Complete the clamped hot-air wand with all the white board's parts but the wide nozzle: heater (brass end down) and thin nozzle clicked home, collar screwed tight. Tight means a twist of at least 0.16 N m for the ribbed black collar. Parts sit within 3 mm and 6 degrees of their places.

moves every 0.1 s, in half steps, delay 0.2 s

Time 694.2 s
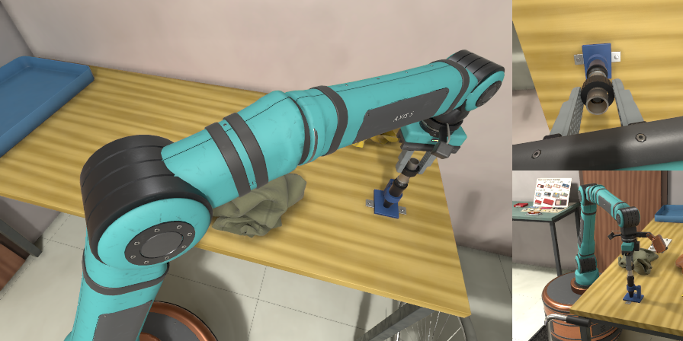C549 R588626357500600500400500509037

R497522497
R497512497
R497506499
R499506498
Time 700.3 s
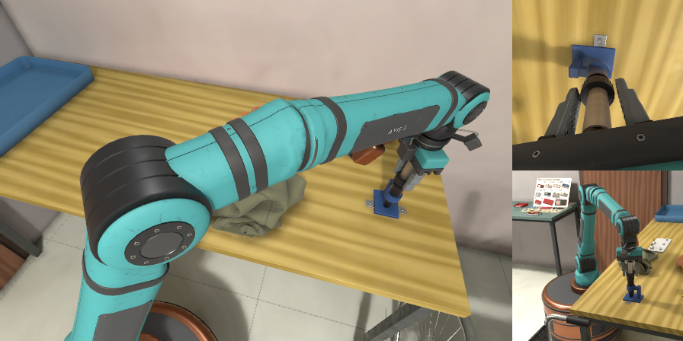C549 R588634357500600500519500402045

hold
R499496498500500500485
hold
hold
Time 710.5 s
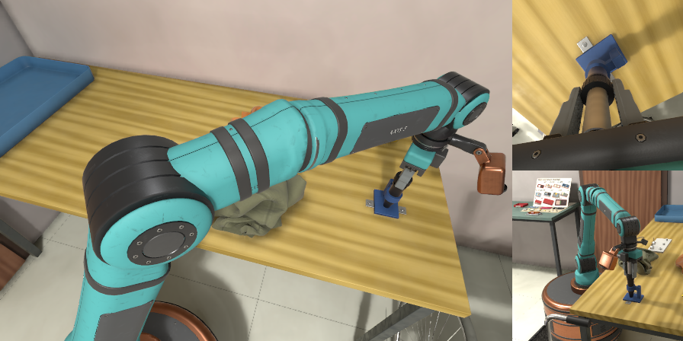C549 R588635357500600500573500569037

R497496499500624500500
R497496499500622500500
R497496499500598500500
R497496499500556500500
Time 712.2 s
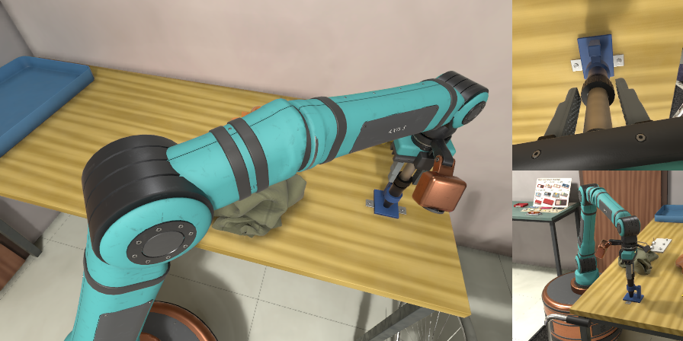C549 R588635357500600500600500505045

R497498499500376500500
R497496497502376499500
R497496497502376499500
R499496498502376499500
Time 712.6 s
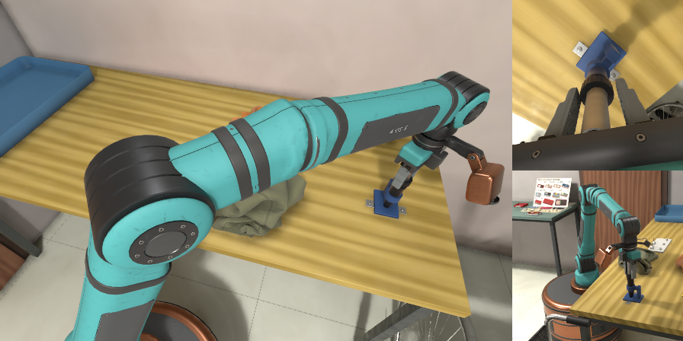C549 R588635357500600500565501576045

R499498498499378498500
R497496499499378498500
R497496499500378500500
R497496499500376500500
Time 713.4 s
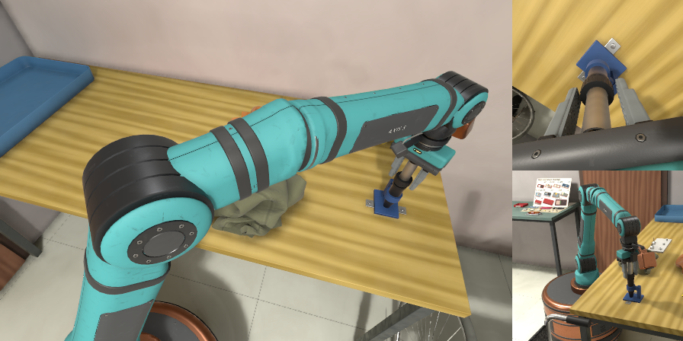C549 R588635357500600499428501569045

R500498500500378500500
R499498498500376500500
R497496497500376500500
R497496499500378500500
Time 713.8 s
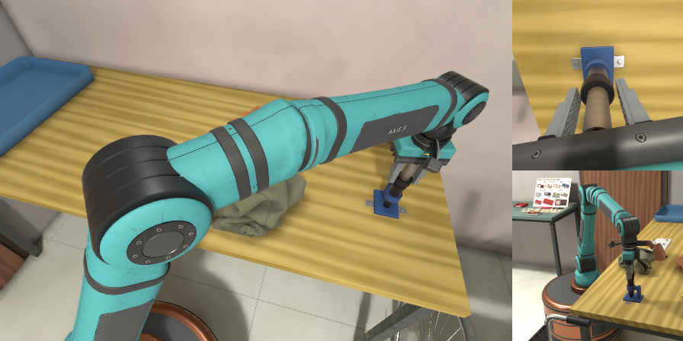C549 R588635357500600500400500497045

R499496498500378500500
R499496498498378501500
R499496498498376501500
R497498499498376501500
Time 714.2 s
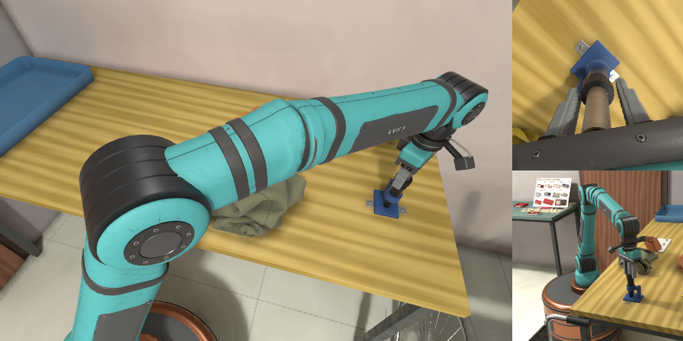C549 R588635357501600500441501419045

R497498499500384500500
R497496499500422500500
R499496498500464500500
hold
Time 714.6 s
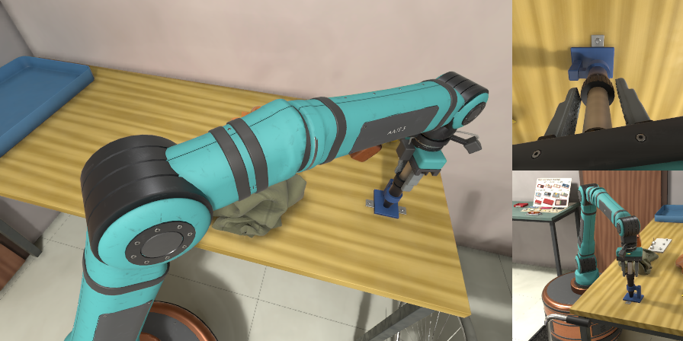C549 R588635357501600500514500401045

hold
hold
R497496499500502500481
hold
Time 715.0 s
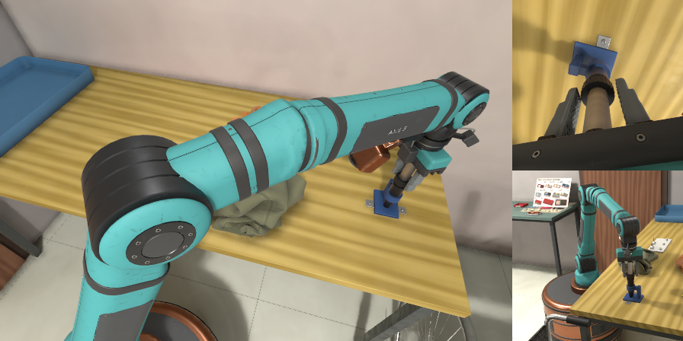C549 R588635357500600500523500403045

R497496499500500500500
hold
R497496499500524500500
R497498499500570500500
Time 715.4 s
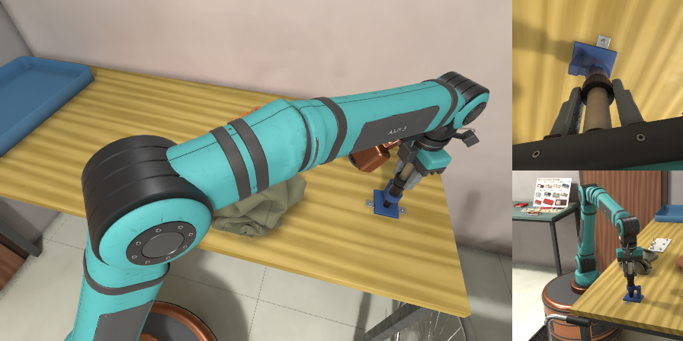C549 R588635357500600500522500402037

R497498499500608500500
R497498499500624500500
R497498499500628500500
R497498499500628500500
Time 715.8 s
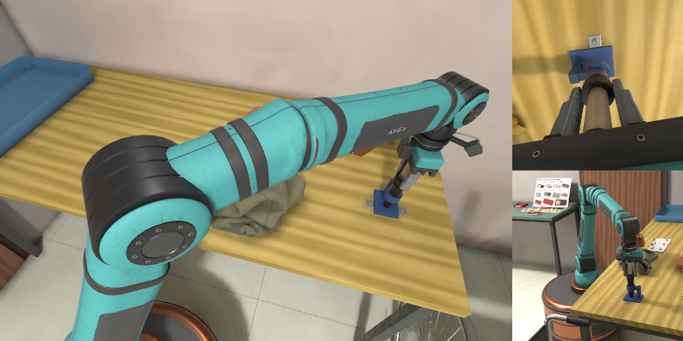C549 R588635357500600500465500406037

R497498499502628499500
R497498499502628499500
R497498499502628499500
R497496499502628499500
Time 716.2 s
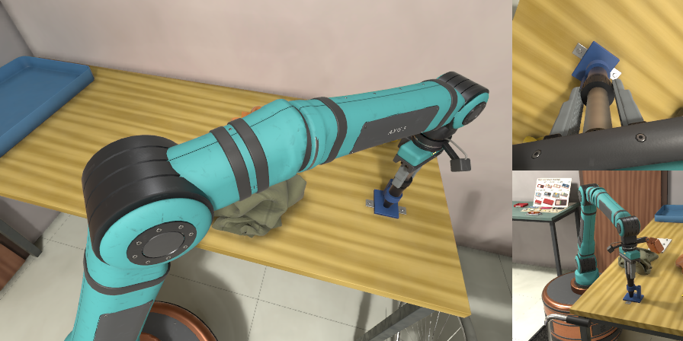C549 R588635357500600500407500463037

R497496499502628499500
R497496499502628499500
R497496499502628499500
R497496499502628499500
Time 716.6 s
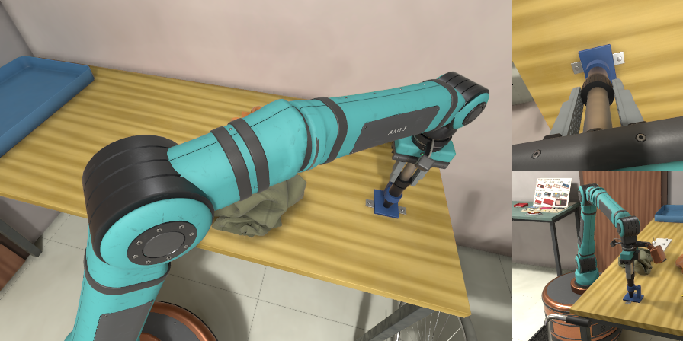C549 R588635357500600500410500544037

R497496499502628499500
R497496499502628499500
R497496499500628500500
R497496499500628500500
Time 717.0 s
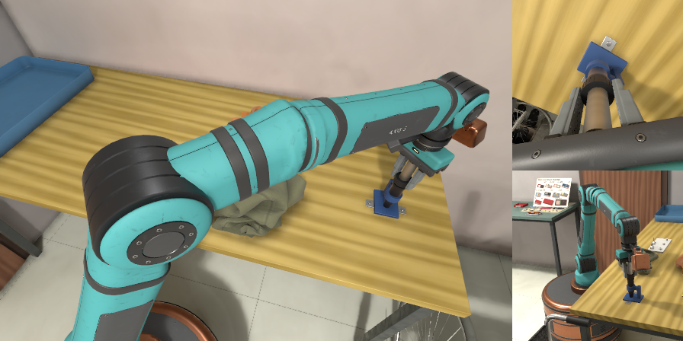C549 R588635357500600500463500593037

R497496499500628500500
R499496498500628500500
R499496498500630500500
R499496498500628500500
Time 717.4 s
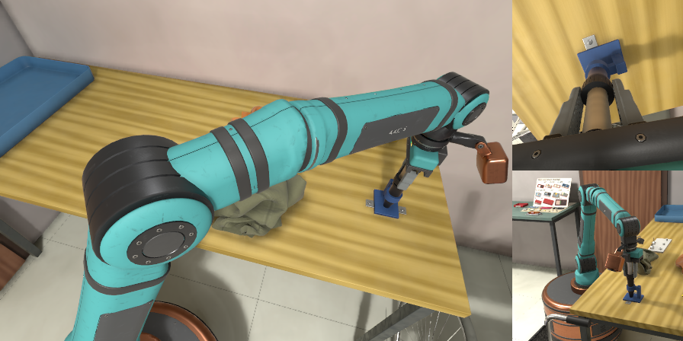C549 R588635357500600500553500585037

R497496499500628500500
R497496499500628500500
R497496499500618500500
R497496499500598500500
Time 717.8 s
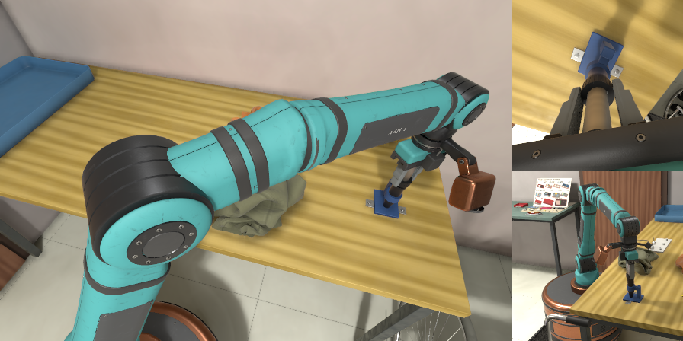C549 R588635357500600500596500527037

R497496499500574500500
R497496497500558500500
R497496497500540500500
hold
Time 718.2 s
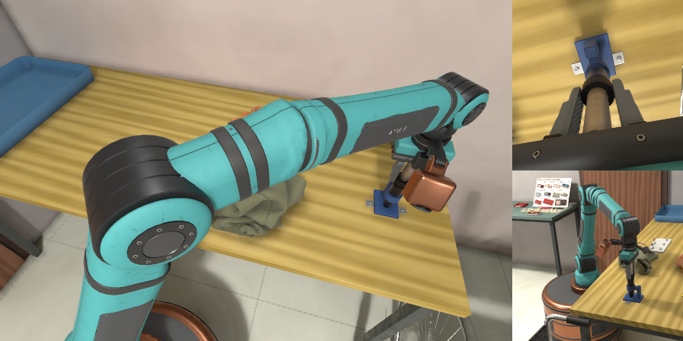C549 R588635357500600500594500465037

hold
hold
R497496499500506500516
hold
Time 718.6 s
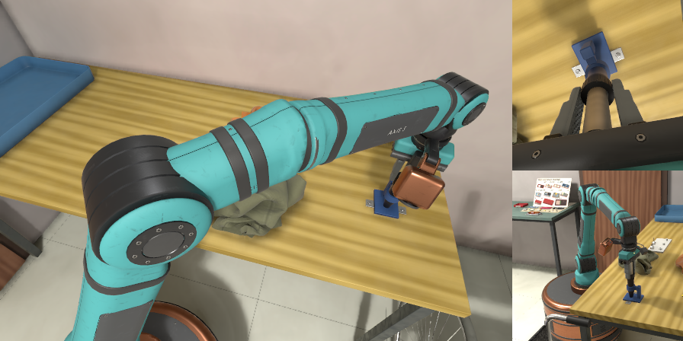C549 R588635357500600500591500459036

hold
hold
R499496498
R499482498
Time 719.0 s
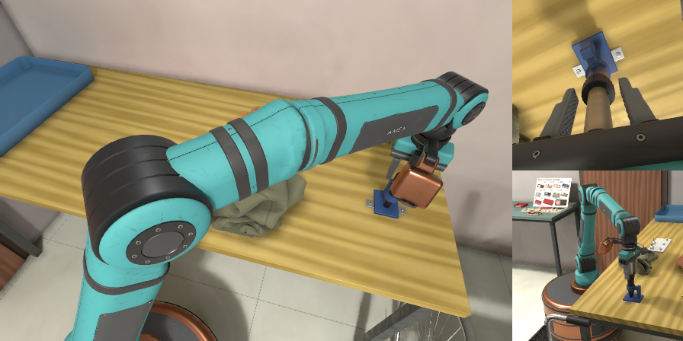C549 R588635357500600500590500457052

R498462496
R497430497500498500500
R497404499500496500500
R497398499500492500500
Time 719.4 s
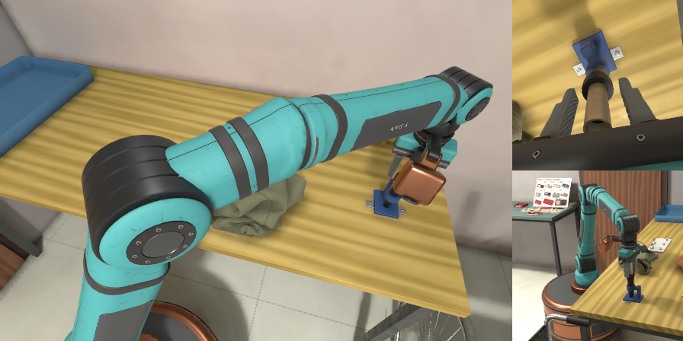C549 R588630357500600500590500457052

R494410501500490500500
R470434502502488499500
R440456506502488499500
R407476511500488500500
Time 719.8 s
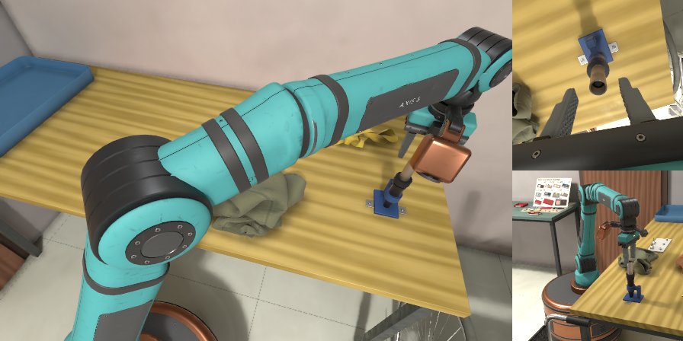C549 R587613357500600500593500462052

R386490514500488500500
R376500516500488500500
R372504515500490500471
R374506516500490500500
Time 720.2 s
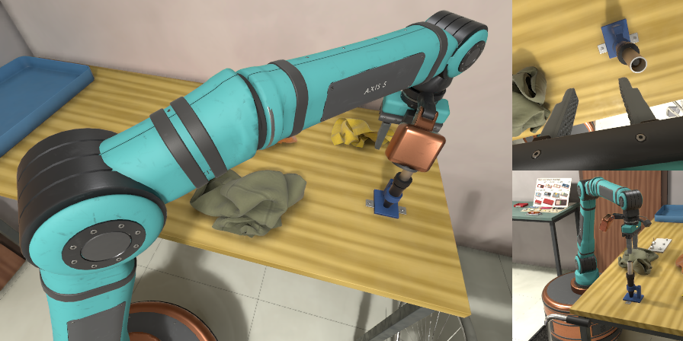C549 R567611360500600500595500470052

R376510516500488500500
R374510516501488502500
R374512516501488502500
R374514516501488502500
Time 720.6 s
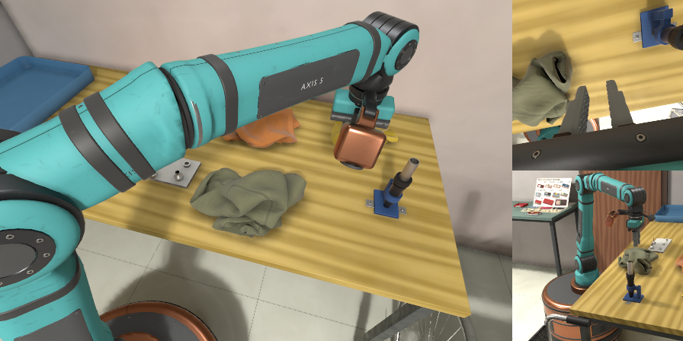C549 R544613363501600500597499477023

R376516516500488500500
R376516516500488500500
R376516516500488500500
R376518516501488502500
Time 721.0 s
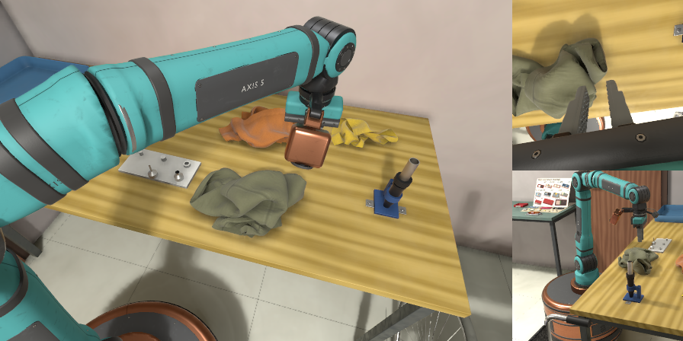C549 R521616367501600500599499484023

R376518516501488502500
R376520516501488502500
R374520516501488502500
R376522516501488502500
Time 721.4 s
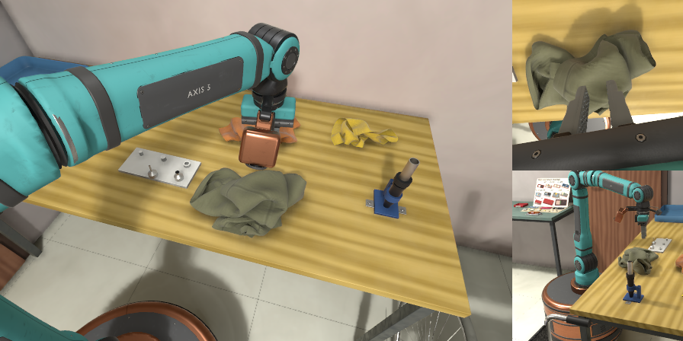C549 R501620369501600500600499491023

R376522516500488500500
R376524516500488500500
R376526516501488502500
R379526517501488502500
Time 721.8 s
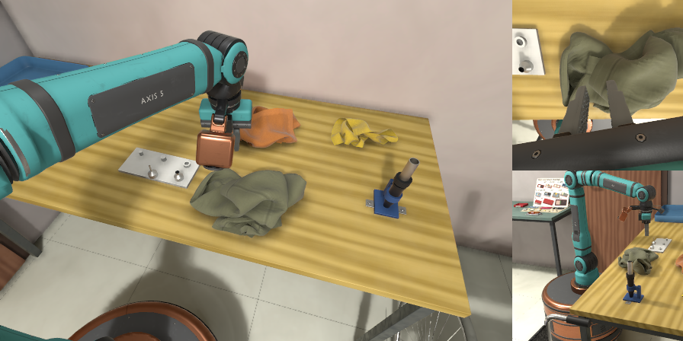C549 R475625373501600500600499499023

R379528517501488502500
R379530517501488502500
R379532517501488502500
R381534516501488502500
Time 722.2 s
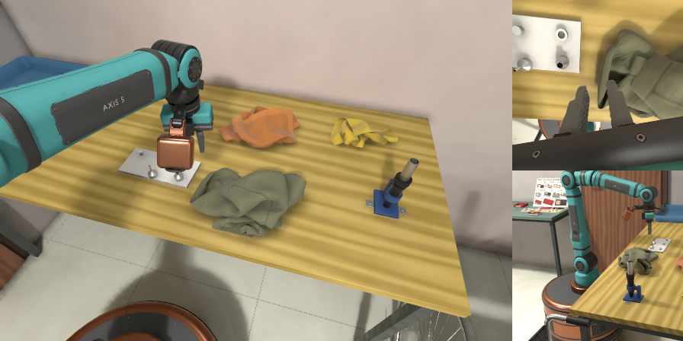C549 R455630376501600500600499506023

R381538516501488502500
R387544515501488502500
R398548515501488502500
R429544511501490502500
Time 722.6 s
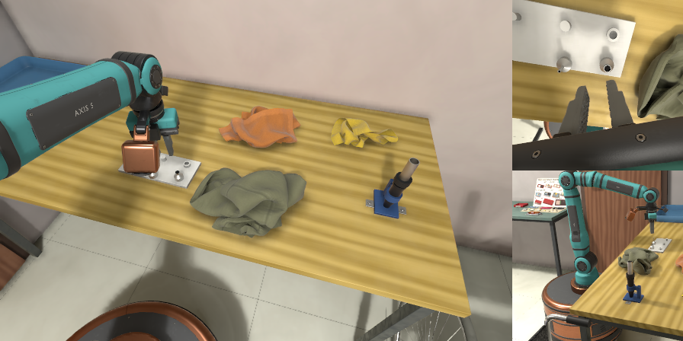C549 R433637379501600500599499514023

R457536505501492502500
R481520502
hold
hold
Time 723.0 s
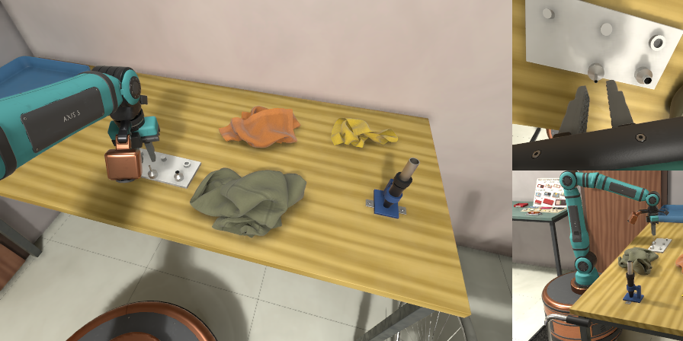C549 R420646381501600500598499520023

R502498499
hold
hold
hold
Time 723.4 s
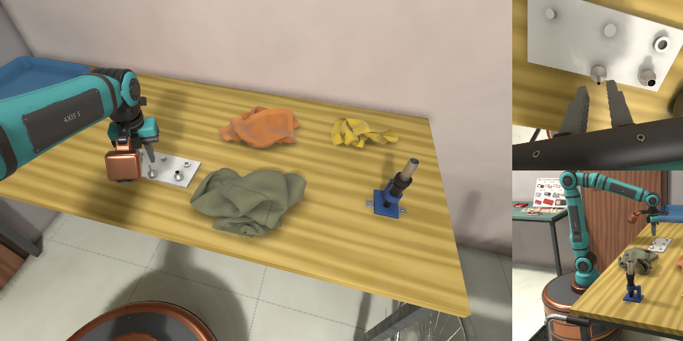C549 R420646381500600500598500520023

hold
R502498499
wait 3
R501508497
R501518497498500501500
R501534497
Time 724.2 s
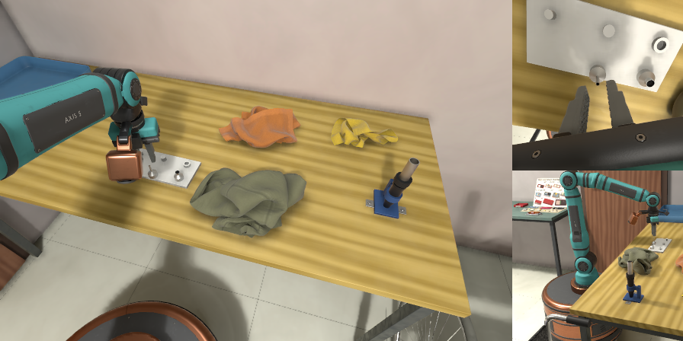C549 R420646381500600500598500520023

R499544498
R499542498
R499530498
R499516498
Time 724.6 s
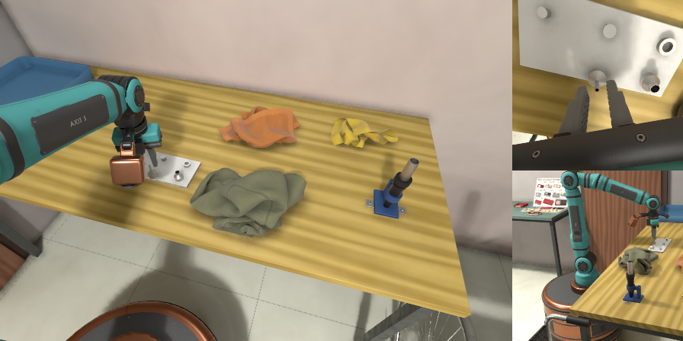C549 R420653381500600499598500520023

R499508498
hold
hold
R501498497500500500477
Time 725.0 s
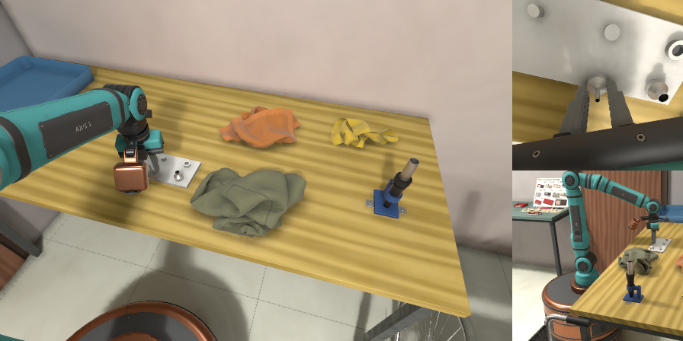C549 R420656381500600499598500520023

hold
hold
hold
hold
